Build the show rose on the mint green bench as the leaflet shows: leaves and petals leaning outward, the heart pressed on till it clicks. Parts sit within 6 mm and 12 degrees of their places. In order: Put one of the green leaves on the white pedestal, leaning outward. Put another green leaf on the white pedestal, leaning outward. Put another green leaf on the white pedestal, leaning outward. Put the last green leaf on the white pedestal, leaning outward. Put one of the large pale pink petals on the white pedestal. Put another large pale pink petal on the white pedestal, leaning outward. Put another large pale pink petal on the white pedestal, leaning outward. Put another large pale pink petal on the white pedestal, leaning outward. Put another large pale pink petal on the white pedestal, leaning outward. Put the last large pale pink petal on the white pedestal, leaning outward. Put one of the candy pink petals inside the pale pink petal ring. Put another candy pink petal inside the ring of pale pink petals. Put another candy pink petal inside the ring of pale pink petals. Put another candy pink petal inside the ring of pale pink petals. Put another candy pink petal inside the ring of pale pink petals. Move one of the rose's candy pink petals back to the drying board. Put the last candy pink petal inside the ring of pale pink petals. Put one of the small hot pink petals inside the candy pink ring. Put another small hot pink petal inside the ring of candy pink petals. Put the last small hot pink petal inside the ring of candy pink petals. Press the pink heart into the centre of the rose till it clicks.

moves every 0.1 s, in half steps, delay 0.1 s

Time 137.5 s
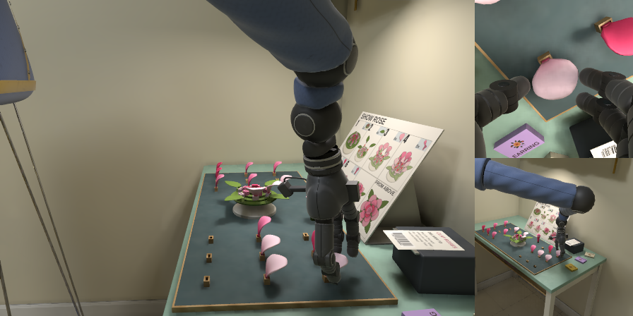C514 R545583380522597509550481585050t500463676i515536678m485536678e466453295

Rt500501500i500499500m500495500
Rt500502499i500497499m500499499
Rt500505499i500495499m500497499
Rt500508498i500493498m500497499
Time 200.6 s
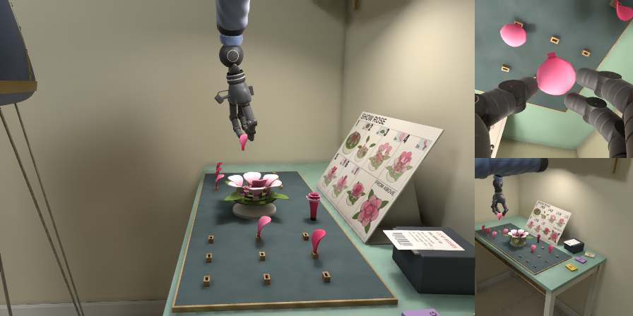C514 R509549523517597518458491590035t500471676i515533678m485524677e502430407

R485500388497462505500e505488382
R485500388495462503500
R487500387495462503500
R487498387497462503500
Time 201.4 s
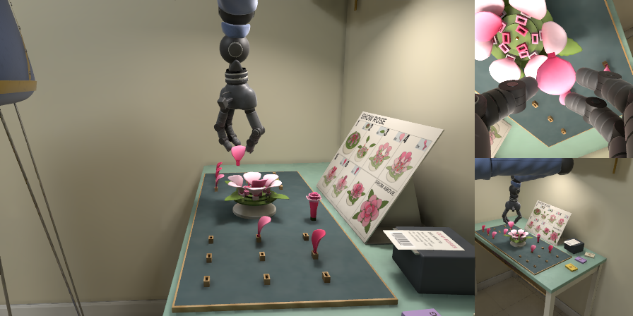C514 R503549475504598520417492555035t500471676i515533678m485524677e500424358

R491496435496462501500e485486448
R492502460495460503500
R497498483496446501500
R498498498498430500500
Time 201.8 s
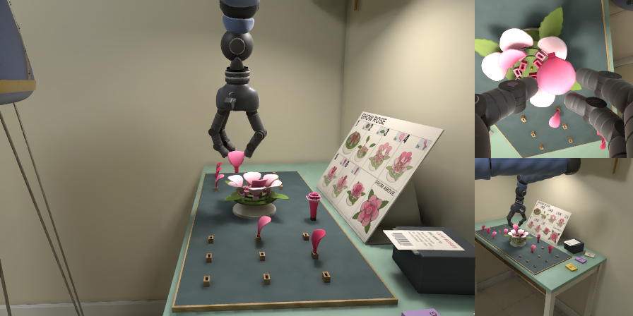C514 R501549459498598518404493529035t500471676i515533678m485524677e497421346

R500496502500418500500e505478526
R500498502498408502500
R500496502498404500500
R499496504500404500500e510466557
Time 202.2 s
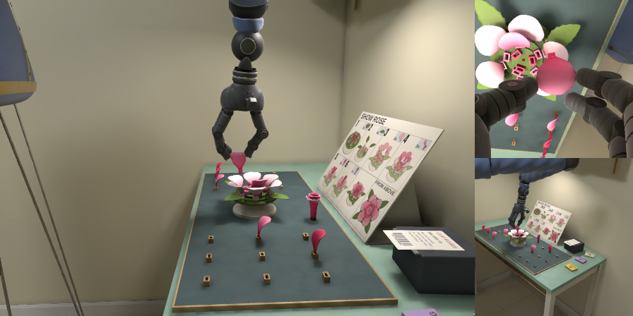C514 R501549459489598513405493470035t500471676i515533678m485524677e498417352

R499498504500402500500
R499496504500400500500
R497498503498400500500e507462575
R497496503498398500500
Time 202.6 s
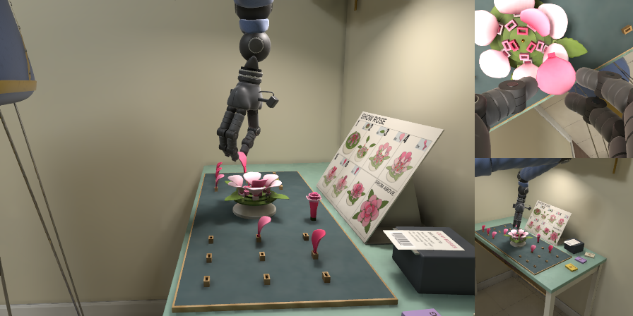C514 R501549459483598502450493414035t500471676i515533678m485524677e500409365

R497496503498404500500e504482558
R495496503500414500500e503500544
R496502501498432502500
R498510502495454505500
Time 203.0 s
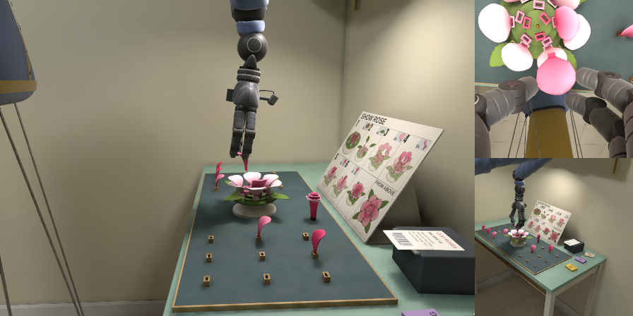C514 R501549459485598491518493402035t500471676i515533678m485524677e501404377

R497510503495476505500
R497504503
hold
hold
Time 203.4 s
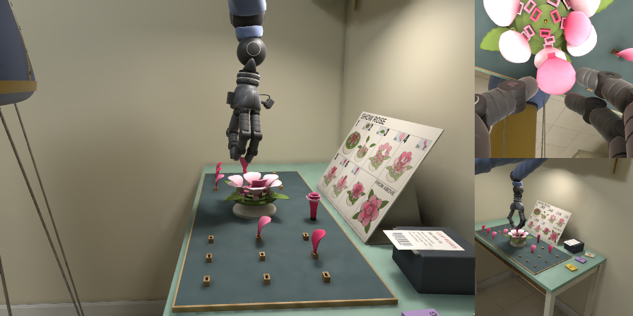C514 R501551459485598485539492408035t500471676i515533678m485524677e501403385

hold
R498504502e504520501
R498514502t500506498i500488497e507538497
R498528502498500500500e509552496
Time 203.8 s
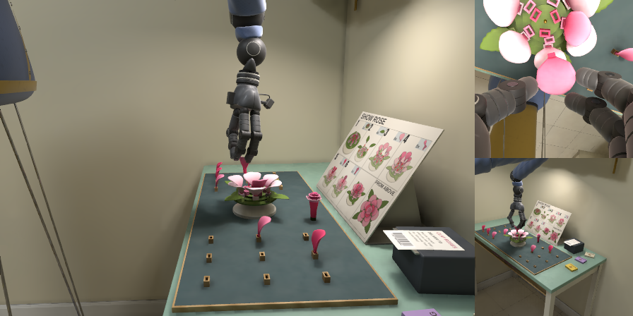C514 R501551459485598485539492408035t500471676i515533678m485524677e501404384

R497538503e507552504
R498538502498500498500
R498532502
R497520503
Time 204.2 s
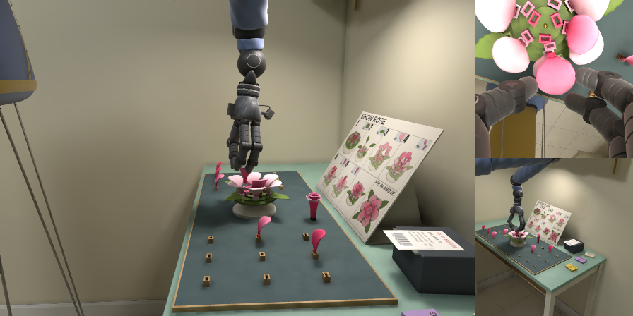C514 R501559459485598484539491408035t500471676i515532678m485524677e503413385

R496514501500500498500
R496512501
R498512500
R500510502
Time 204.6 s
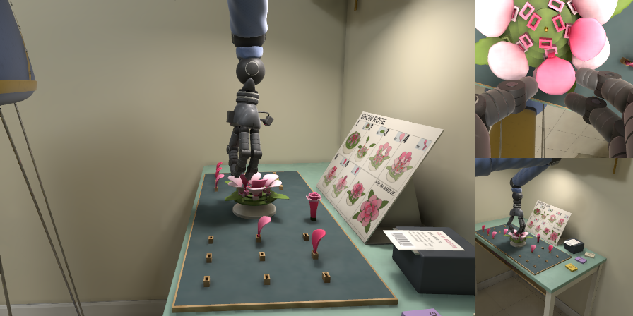C514 R501563459486598484539490408035t500471676i515532678m485524677e503416386

R500510502
R498506502498500502500
R498504502
hold
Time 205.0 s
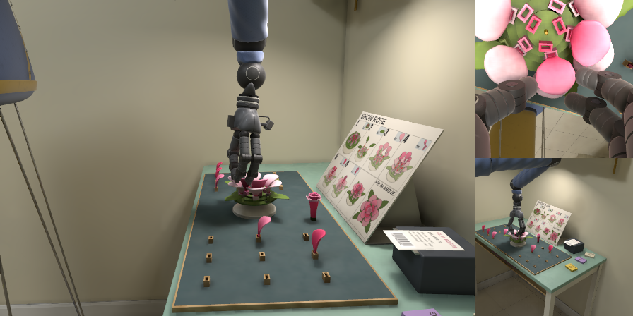C514 R501566459486598483539490408035t500471676i515532678m485524677e503418387

R498498502
hold
hold
R498498500t500505499i500492498
